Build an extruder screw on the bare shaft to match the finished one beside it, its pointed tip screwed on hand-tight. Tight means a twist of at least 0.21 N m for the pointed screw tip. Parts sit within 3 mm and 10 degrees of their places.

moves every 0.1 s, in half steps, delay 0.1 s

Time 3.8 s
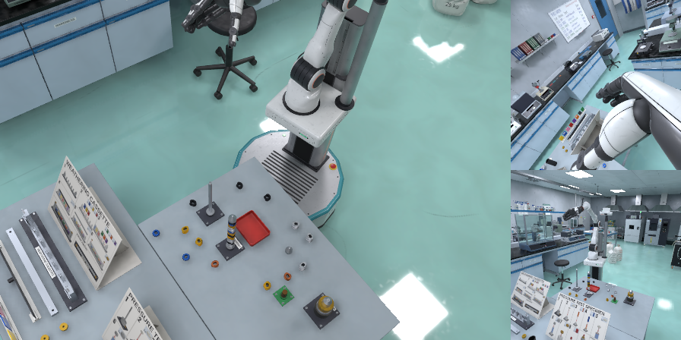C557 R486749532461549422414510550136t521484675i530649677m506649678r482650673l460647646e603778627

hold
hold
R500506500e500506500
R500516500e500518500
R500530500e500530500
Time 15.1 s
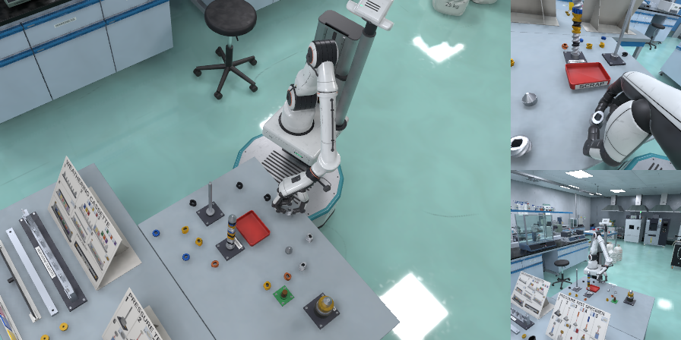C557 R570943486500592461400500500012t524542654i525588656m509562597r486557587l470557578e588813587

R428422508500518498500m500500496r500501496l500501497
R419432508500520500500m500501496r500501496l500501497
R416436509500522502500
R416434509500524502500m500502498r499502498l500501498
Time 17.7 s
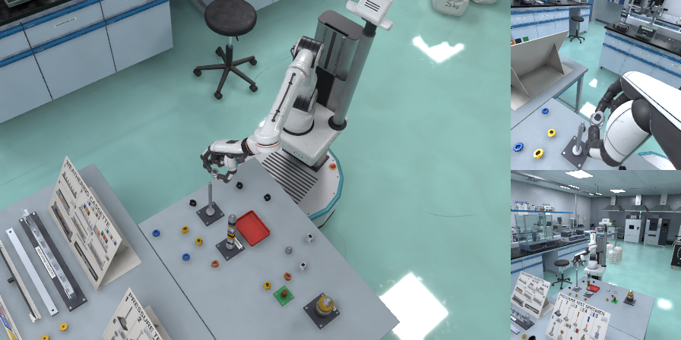C557 R493882488476592469422500562013t524542654i525588656m509564590r486560580l469559572e575814587

R480506470498506499500t502508498i501493498m500500499r500501499
R479520472
R486526485498502499500
R495528495
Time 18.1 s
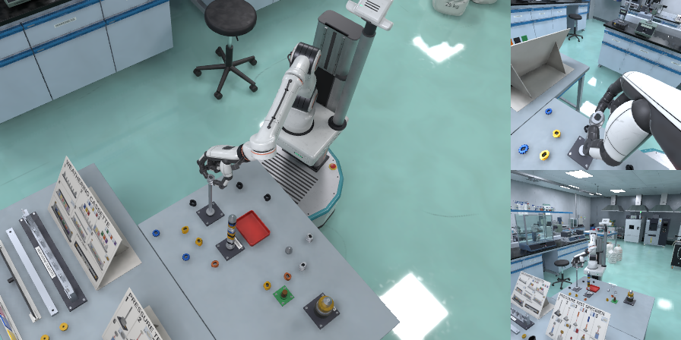C557 R489886483476592469424502565012t525543655i525589657m509564589r486561579l469559572e572816580

R500530502
R503542503
R500556502
R500578502
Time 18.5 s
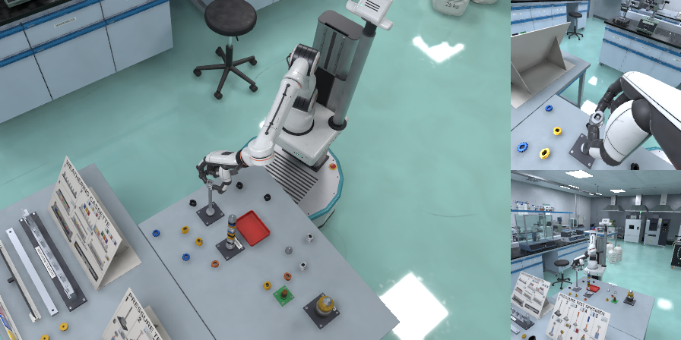C557 R489894483476592469424502565012t525543655i525589657m509564589r486561579l469559572e571816579

R500592502
R500600502
R500600502
R500598502
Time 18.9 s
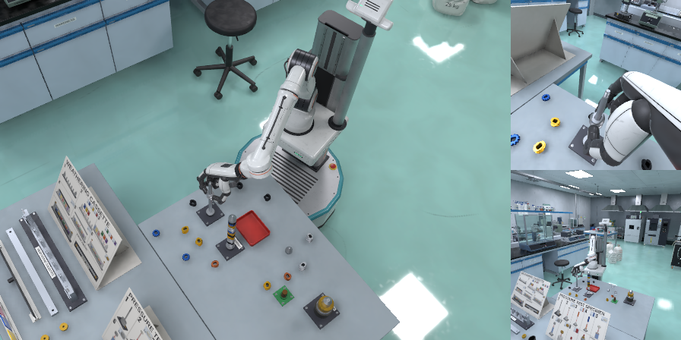C557 R489918483476592469424502565012t524543655i525589657m509564589r486561579l469559572e569819573

R500598502
R500588502
R500576502t501505498i501494498
R500554502t500502499i500498499
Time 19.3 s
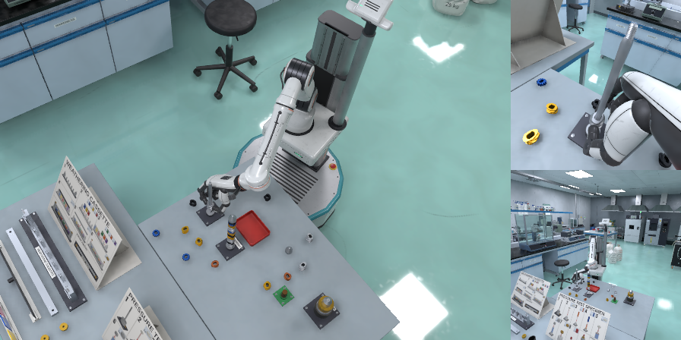C557 R489936483476592469424502565012t524543655i525589657m509564589r486561579l469559572e566823567

R500534502t500499500i500501500
R500516502t500499500i500501500
Rt500498500i500501500
Rt500498500i500502500
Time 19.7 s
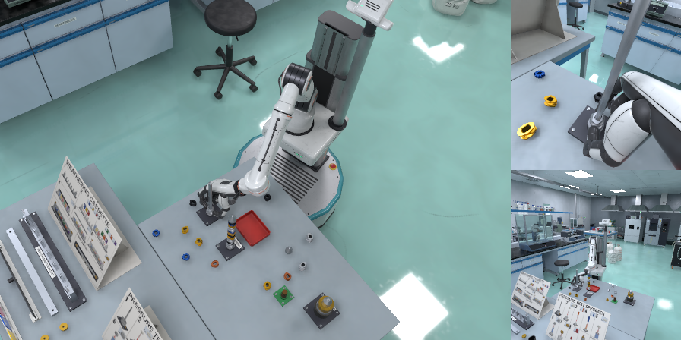C557 R489943483476592469424502565015t524541655i525591657m509564589r486561579l469559572e565825563

Rt500494500i499506500m500499503r500499502l500499502
Rt500492500i499509499m500499508r500496504
Rt499495500i499506499m500499508r500498508l501497507
Rt500498500i500503500m500500509r500499506l501499504
R503496505m500500508r500500504l501498507
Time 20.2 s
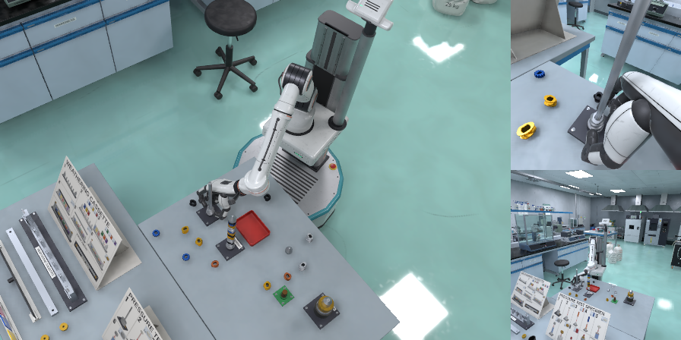C557 R489943483476592469424502565026t523534655i524599656m509563597r486558586l469557577e565825563

R517490520m500499507r500500503l501499506
R533482539500502500500r500500503
R548478558r500500503
R559476570500504500500r500500503
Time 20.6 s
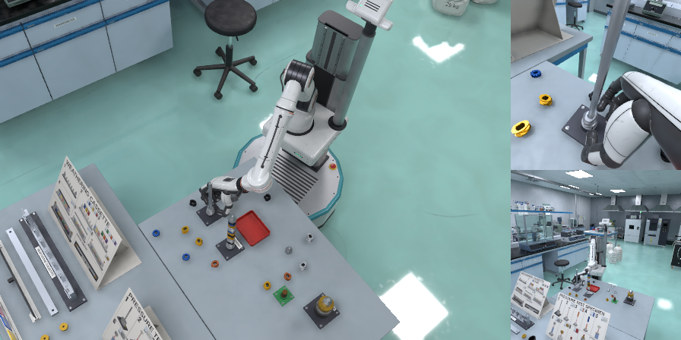C557 R494940488476592469424502565026t524534655i524600657m509562605r486558590l470556584e569820570

R564478575502506500500r500500503l500500501
R565482577504508499500
R565484578504510499500
R565486578502510500500
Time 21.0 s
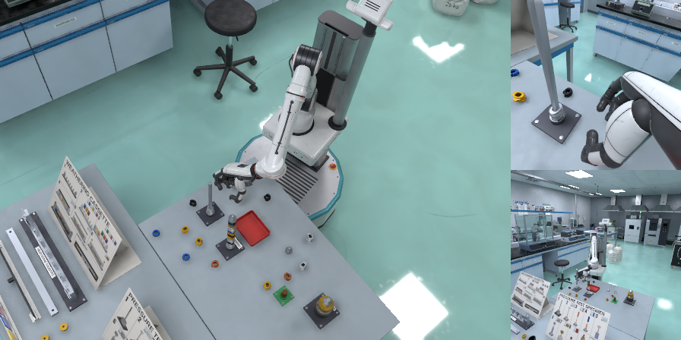C557 R508936504474592470427501569026t524534655i524600657m509562605r486558593l469556585e576814584

R564494575502508500500
R561504571504508499500
R539520548503508497500
R517534525
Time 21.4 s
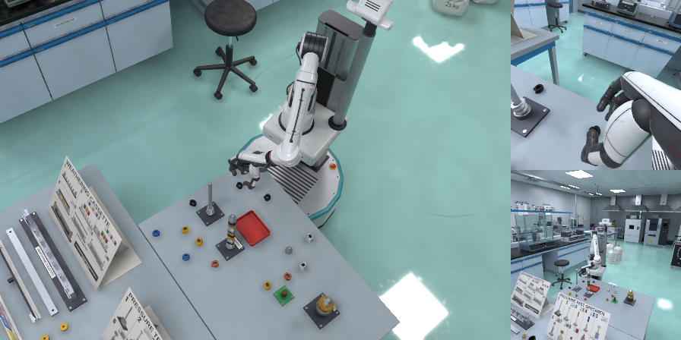C557 R521935520471592473432500573026t524534655i524600657m509562605r486558593l469556585e581812594

R504528507
hold
R500498502502500500500
hold
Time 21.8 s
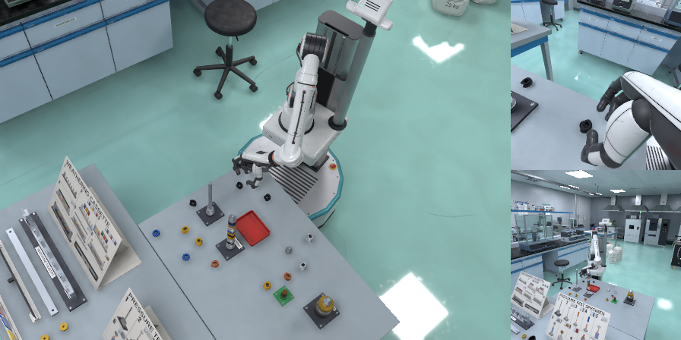C557 R522940521472592474433500574026t524534655i524600657m509562605r486558593l469556585e580812592

hold
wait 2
R498500500
hold
hold
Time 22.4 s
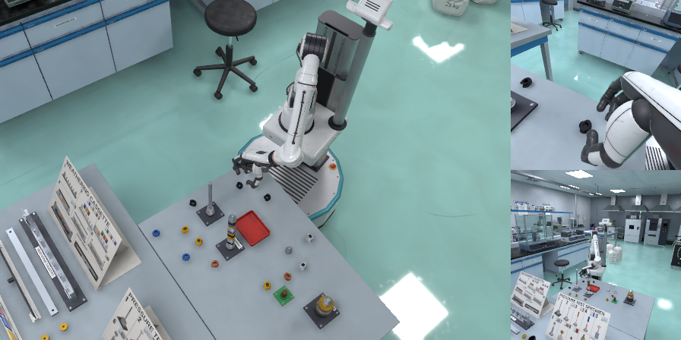C557 R522940522472592474433500574026t524534655i524600657m509562605r486558593l469556585e580812591

hold
R492522494t500502500i500498500
R484544487t500504500i500497500
R482548486t500506500i500495500
R485536489i500495500
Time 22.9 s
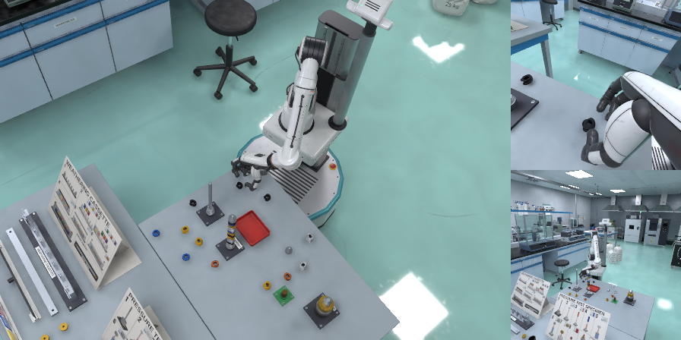C557 R520946520472592475433500574022t524536655i524597657m509562605r486558593l469556585e578814583

R493520496i500495500
Ri500495500
R500498502t501502500i501495500
Ri501495500
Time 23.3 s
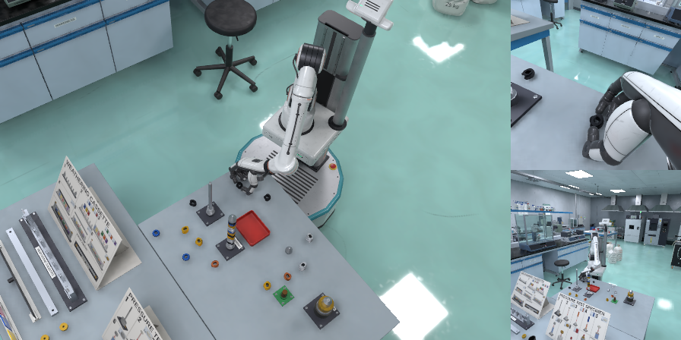C557 R518950518472592474433500574015t524540655i524591657m509562605r486558593l469556585e577815581

Rt500503500i500495500
Rt500501499i500498499l501500499
Rt500504498i501496497m500500496r500500496l501500496
Rt500507497i501493496m500499495
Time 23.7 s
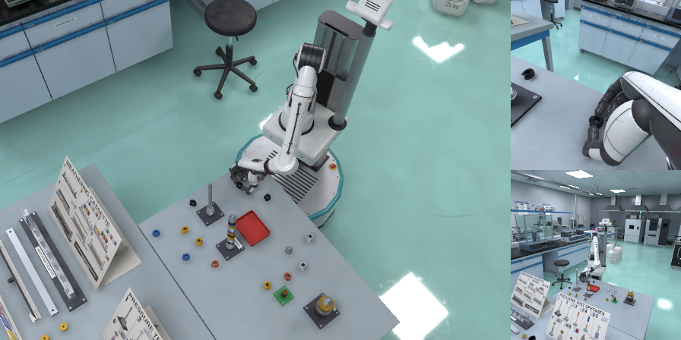C557 R518950518472592474433500574013t524541655i525589657m509562605r486558593l470556584e577815581

Rm500500495r500500496l501501496
Rt500508497i501492497m500500495r500500496l501501496
R500494500t501508498m500500496r500500496
R498472500m500500496r500501496l500501497
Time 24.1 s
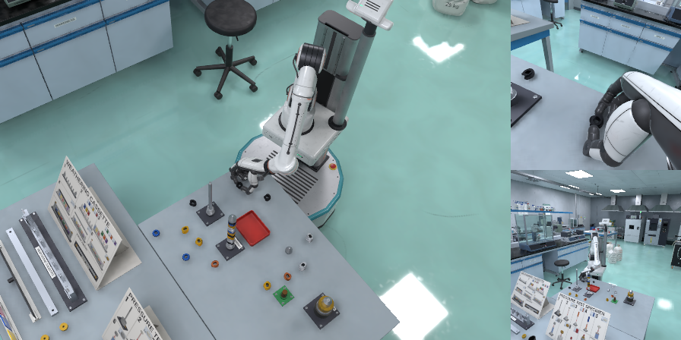C557 R518950518472592474433500574011t524542654i525588656m509561598r486557587l470557579e577815581

R496446499m500500496r499501496l500501497
R489422490500498500500m500500496r499501496l500501497
R481410480500494500500m500501496r499501496l500501497
R472406472500492500500
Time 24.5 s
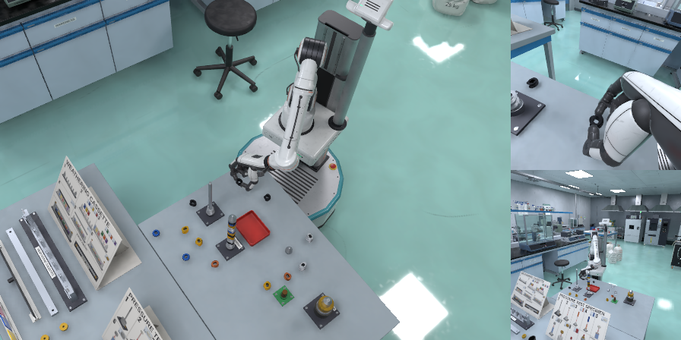C557 R517939517472592474432500573011t525542654i525588656m509561593r486558583l470558575e579813588

R465408466500490500500m500502498r500502498l500501498
R464412462500488500500
R461410460500488502500
R464408462499488502500m500501499r500502499
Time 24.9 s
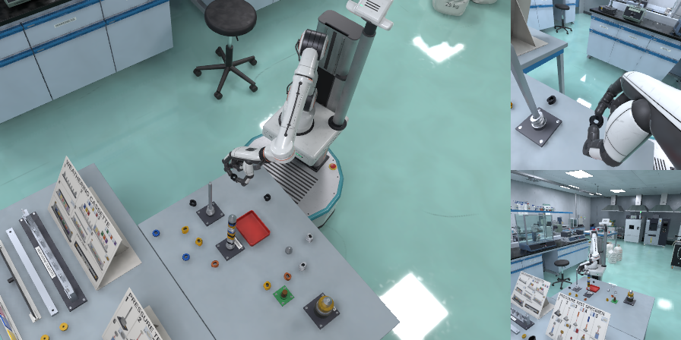C557 R511920510475593472426501568012t525542654i525588656m509563590r486560580l469559573e580811596

R464410462499488502500
R464410462499488502500
R462412462498490500500
R461416460498490500500
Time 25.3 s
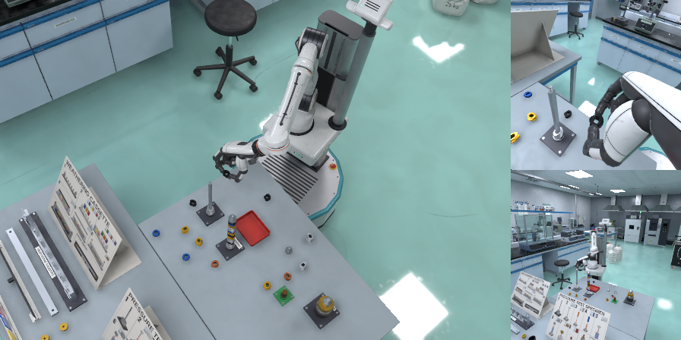C557 R502898500478593470420500560013t525542654i525588656m509564589r486561579l469559572e579811597

R461424458499490502500
R465446457499492502500
R472472462
R482492478499498502500
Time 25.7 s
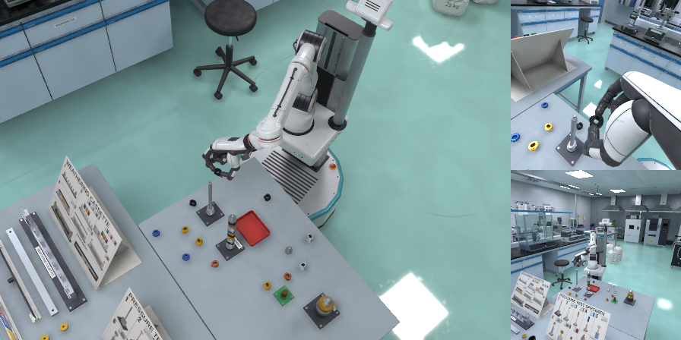C557 R495884492480593468416500555013t525542654i525588656m509564589r486561579l469559572e577812593

hold
hold
hold
hold
